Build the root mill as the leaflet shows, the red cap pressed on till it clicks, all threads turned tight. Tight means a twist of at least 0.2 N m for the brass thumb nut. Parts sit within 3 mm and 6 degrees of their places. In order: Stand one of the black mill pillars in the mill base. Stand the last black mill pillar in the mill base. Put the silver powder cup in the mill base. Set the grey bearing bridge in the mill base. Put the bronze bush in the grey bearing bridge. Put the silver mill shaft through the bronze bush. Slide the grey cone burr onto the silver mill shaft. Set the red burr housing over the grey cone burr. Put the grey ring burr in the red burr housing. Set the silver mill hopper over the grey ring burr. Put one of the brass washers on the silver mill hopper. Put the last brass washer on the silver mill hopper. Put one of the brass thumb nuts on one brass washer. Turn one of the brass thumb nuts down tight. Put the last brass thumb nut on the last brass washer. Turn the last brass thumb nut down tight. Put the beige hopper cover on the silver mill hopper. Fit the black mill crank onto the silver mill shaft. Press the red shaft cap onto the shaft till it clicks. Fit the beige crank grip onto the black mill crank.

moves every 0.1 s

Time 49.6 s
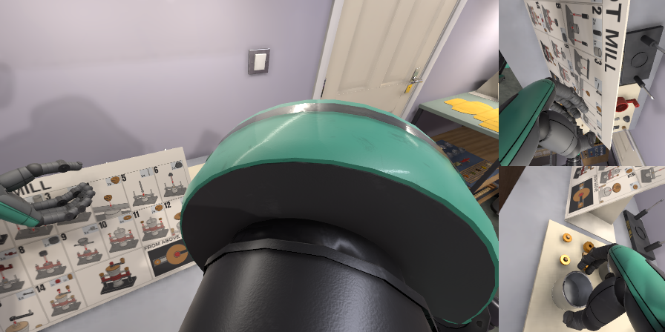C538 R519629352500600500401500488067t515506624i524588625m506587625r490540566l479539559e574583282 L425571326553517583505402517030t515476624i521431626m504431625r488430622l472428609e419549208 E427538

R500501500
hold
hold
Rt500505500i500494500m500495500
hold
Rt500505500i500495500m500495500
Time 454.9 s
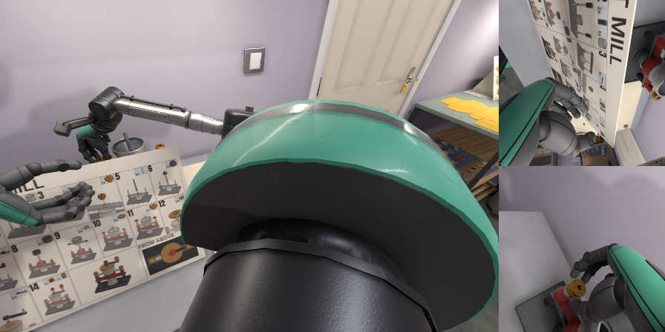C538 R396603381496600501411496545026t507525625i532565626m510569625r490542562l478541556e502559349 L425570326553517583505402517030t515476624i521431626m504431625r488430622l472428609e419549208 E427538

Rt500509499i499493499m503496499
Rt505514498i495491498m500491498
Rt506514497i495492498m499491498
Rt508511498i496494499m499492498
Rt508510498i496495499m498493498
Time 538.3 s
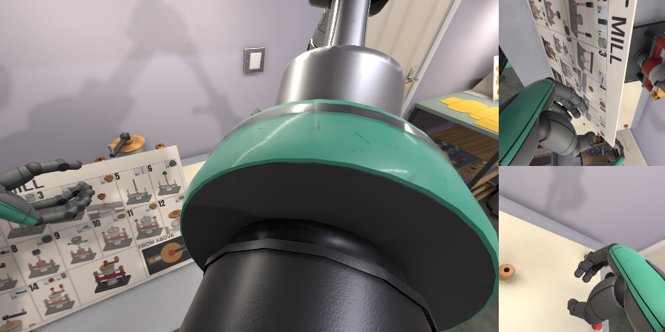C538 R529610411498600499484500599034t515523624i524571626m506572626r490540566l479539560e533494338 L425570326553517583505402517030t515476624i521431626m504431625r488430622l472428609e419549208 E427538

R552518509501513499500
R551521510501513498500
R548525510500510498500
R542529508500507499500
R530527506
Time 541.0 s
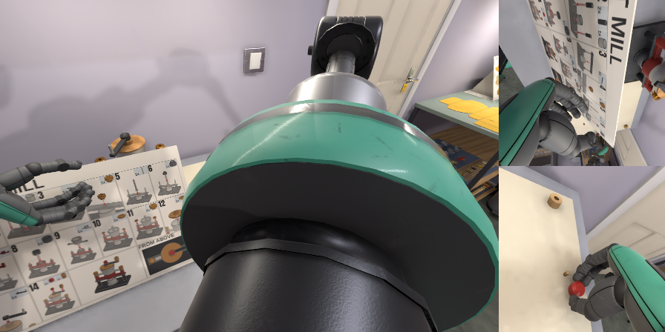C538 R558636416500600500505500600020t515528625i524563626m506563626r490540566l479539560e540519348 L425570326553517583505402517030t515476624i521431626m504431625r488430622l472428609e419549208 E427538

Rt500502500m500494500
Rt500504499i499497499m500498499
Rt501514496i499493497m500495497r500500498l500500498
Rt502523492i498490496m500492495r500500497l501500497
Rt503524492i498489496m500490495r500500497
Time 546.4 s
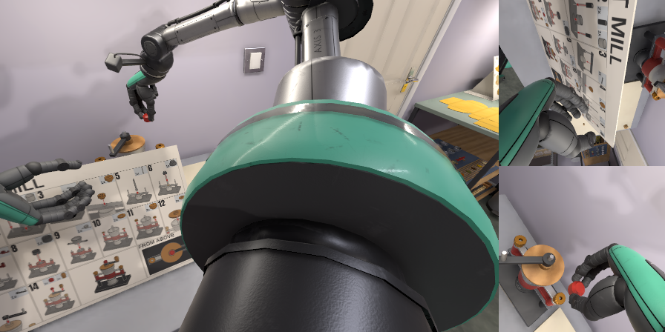C538 R430573395499600501418499557015t516530624i525561626m506561625r490543556l478542551e525501344 L425570325553517583505402517030t515476624i521431626m504431625r488430622l472428609e419548208 E427538

R451501491500492501500e464511508
R457509492500495501500e464506503
R471514494
R485513496
R495508499
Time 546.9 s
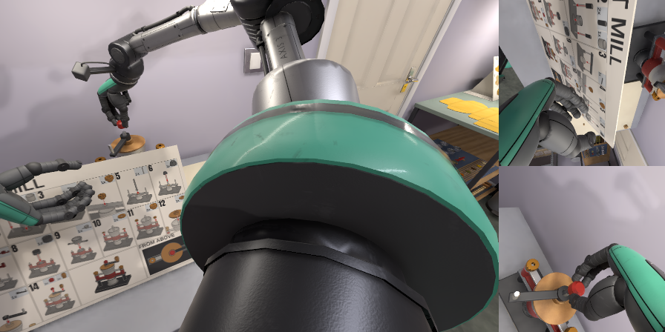C538 R415578392499600500415499552015t516530624i525561626m506561625r490543556l478542551e510505346 L425570325553517583505402517030t515476624i521431626m504431625r488430622l472428609e420548208 E427538

hold
hold
hold
R500500499
R501501499500500501500
R501502498
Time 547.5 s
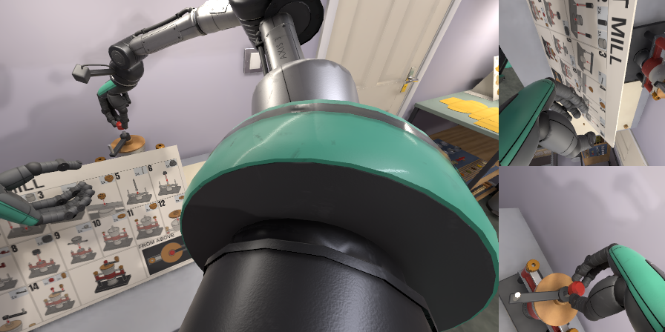C538 R414578392498600501415498552015t516530624i525561626m506561625r490543556l478542551e510505346 L425570325553517583505402517030t515476624i521431626m504431625r488430622l472428609e420548208 E427538

R502503498499500501500
R502503498499500501500
R502504498
R501505499
R500505499
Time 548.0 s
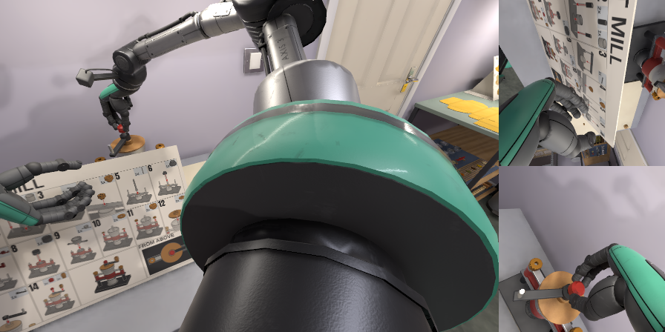C538 R415580392497600500415498552015t516530624i525561626m506561625r490543556l478542551e511506347 L425570325553517583505402517030t515476624i521431626m504431625r488430622l472428609e419548208 E427538

R500505500t501522492i497487495
R500505500
R500505500
R500504499
R501503499
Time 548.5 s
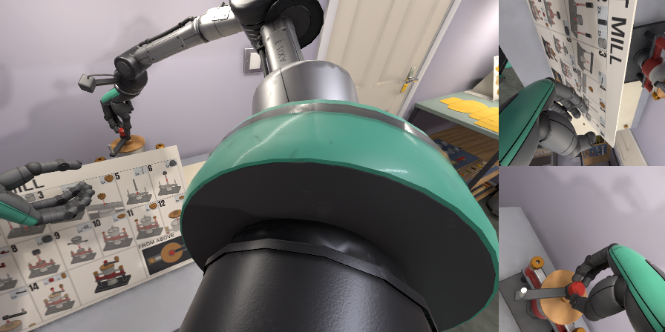C538 R415583392497600500415498552015t515530624i524560625m506561625r490543556l478542551e510507347 L425570325553517583505402517030t515476624i521431626m504431625r488430622l472428609e419548208 E427538

hold
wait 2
R500503501
hold
R501504500
R501505500
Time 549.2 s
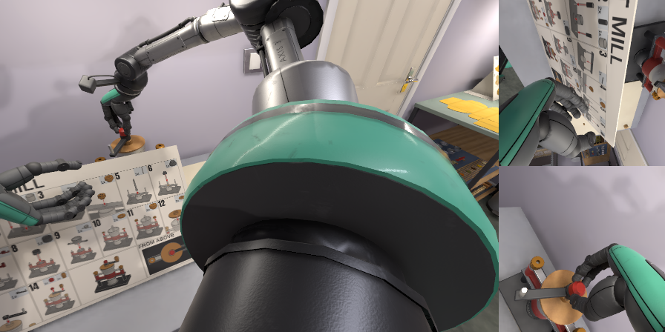C538 R415583392497600500415497552015t515530624i524560625m506561625r490543556l478542551e510507347 L425570326553517583505402517030t515476624i521431626m504431625r488430622l472428609e419549208 E427538

R501506500
R500507500
R501508500
R501508500
hold
R501508501t504523492i497488496
hold
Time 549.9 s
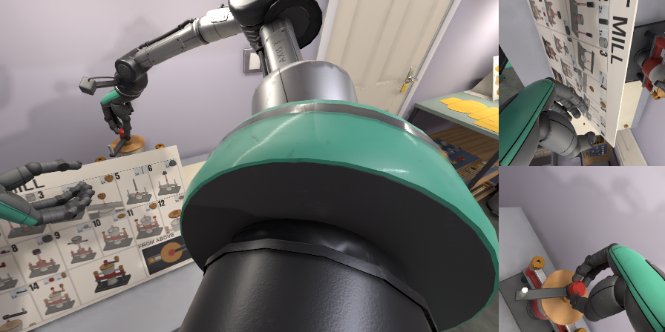C538 R414583392496600500415497552015t515530624i524560625m506561625r490543556l478542551e509507348 L425570326553517583505402517030t515476624i521431626m504431625r488430622l472428609e419549208 E427538

hold
hold
R499501501500500500500
hold
hold
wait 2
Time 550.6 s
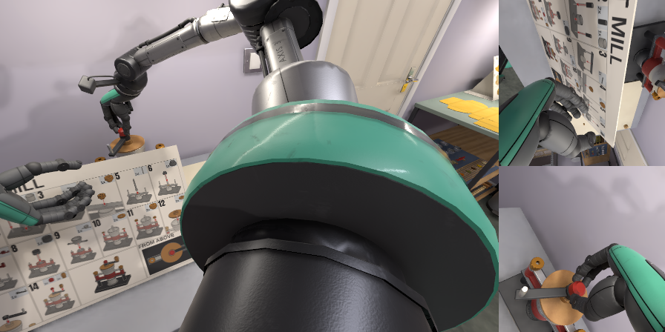C538 R414583392496600500415497552015t515531624i524561626m506561625r490543556l478542551e510507347 L425570326553517583505402517030t515476624i521431626m504431625r488430622l472428609e419549208 E427538

hold
R500500500
hold
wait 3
R500500500
hold
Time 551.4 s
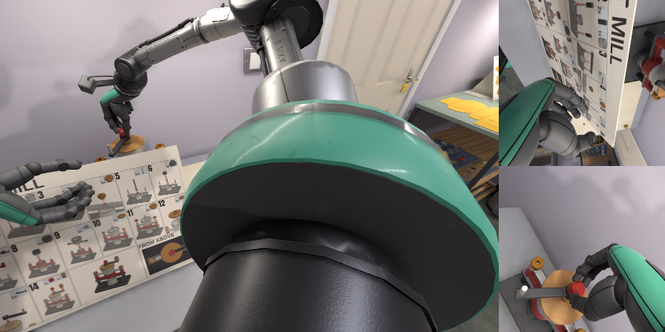C538 R415583391497600500415497552016t515531624i524561626m506561625r490543556l478542551e510507347 L425570326553517583505402517030t515476624i521431626m504431625r488430622l472428609e419548208 E427538

hold
R500501500t502516495i498491497m500493497
R501505500t501505499i500497499m500498499
R502508500t500499500i500501500m500501500
R502508500499500499500t500499500i500501500m500501500
Rt500498500i500502500m500502500
Rt500498500i500502500m500502500
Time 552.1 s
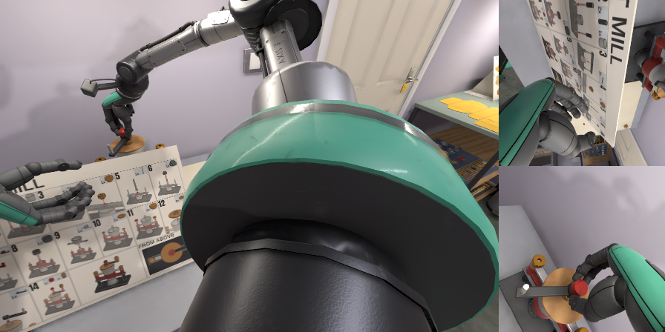C538 R415585392497600499415498552020t515528624i524563626m506563625r490543556l478542551e510508348 L425570326553517583505402517030t515476624i521431626m504431625r488430622l472428609e419549208 E427538

Rt500494500i500508500m500508500r500499502l500500502
Rt500491500i500512499m500510500r500498504
Rt500494500i499509499r500499503l501498505
Ri499503500r500499506l500499503
Rl501497504
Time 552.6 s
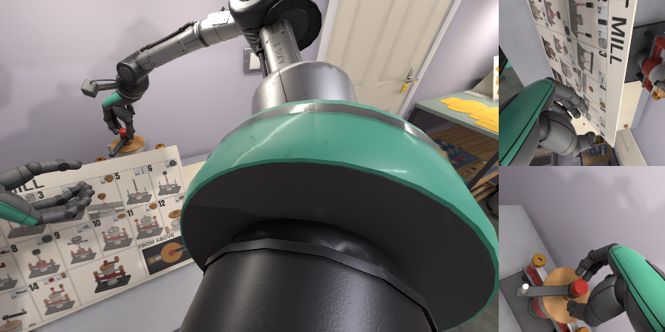C538 R415585391497600499415498552039t515520624i524574625m506573625r490541561l478540556e510508348 L425570326553517583505402517030t515476624i521431626m504431625r488430622l472428609e419548208 E427538

Rr500500503l501499503
Rr500500502
Rr500500502l500500502
R500498500
R500493500l500500501
R501487500
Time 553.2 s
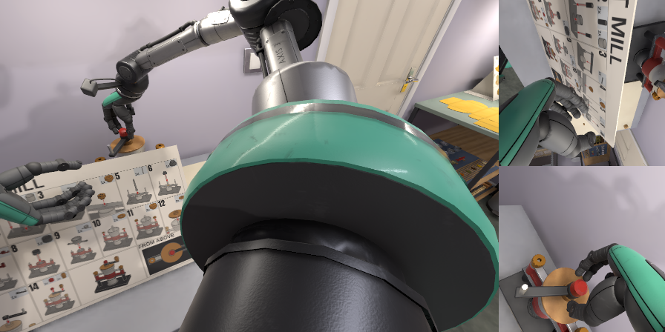C538 R415584392497600499415498552039t515520624i523573625m506574625r490541565l478539560e510508348 L425570325553517583505402517030t515476624i521431626m504431625r488430622l472428609e419548208 E427538

R505479501
R513476502
R526479505500499500500
R538488507e538503500
R547501508500498499500e541506499
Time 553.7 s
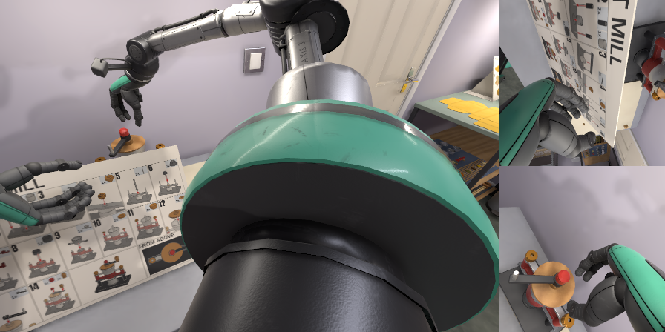C538 R424575393497600500414497551039t515520624i523573625m506574625r490541565l478539560e522507348 L425570325553517583505402517030t515476624i521431626m504431625r488430622l472428609e420549208 E427538

R550513507500498499500e540506497
R550521507500497499500e537504494
R549525507e530502493
R549527507500498498500e526501492
R549527507500498498500e525503492
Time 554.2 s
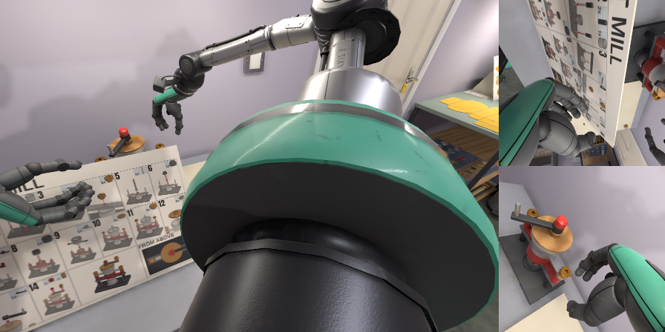C538 R449585397497600500412498547039t515520624i523573625m506574625r490541565l478539560e540509344 L425570325553517583505402517030t515476624i521431626m504431625r488430622l472428609e419549208 E427538

R549526508500497499500e524506493
R548526509499497499500e522509494
R548526510500498499500
R547527509500498499500
R546528508500498499500
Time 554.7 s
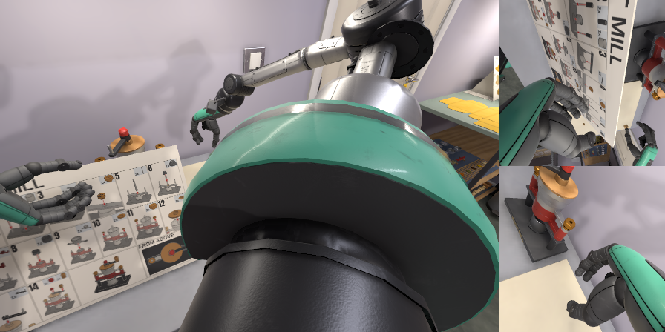C538 R473599401498600500410498543039t515520624i523573625m506574625r490541565l478539560e552513341 L425570325553517583505402517030t515476624i521431626m504431625r488430622l472428609e419549208 E427538

R545530508500497499500
R544533508500497499500
R540535507500498499500
R534537505500498499500
R526535503
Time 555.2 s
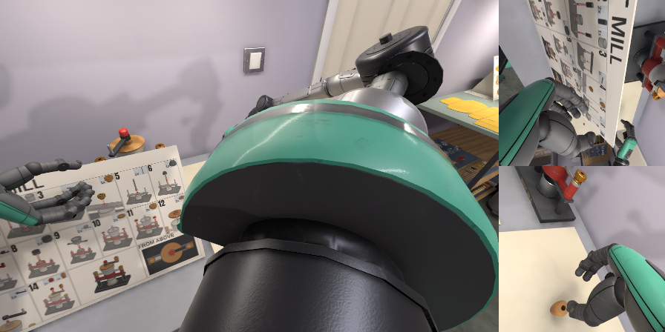C538 R494616405499600500408499539039t515520624i523573625m506574625r490541565l478539560e559524339 L425570325553517583505402517030t515476624i521431626m504431625r488430622l472428609e419548208 E427538

R515527502e504519500
R507517501e502515501
R502508500
hold
hold
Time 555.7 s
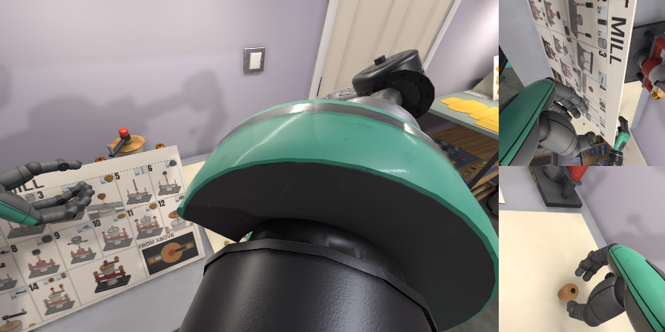C538 R498624405500600500408500539039t515520624i523573625m506574625r490541565l478539560e560531339 L425570325553517583505402517030t515476624i521431626m504431625r488430622l472428609e419548208 E427538

hold
R500502500
R500506501
R499511501
R499514501e498511502
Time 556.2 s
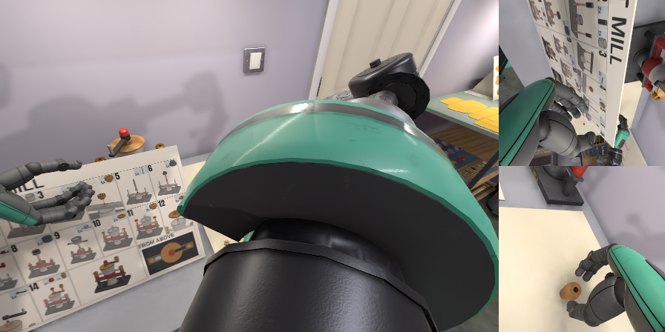C538 R498628406500600500408500539039t515520624i523573625m506574625r490541565l478539560e559532340 L425570325553517583505402517030t515476624i521431626m504431625r488430622l472428609e419548208 E427538

R500513500e500513501
R500509500
hold
hold
hold
R500500500t500504500i500495500m500495500
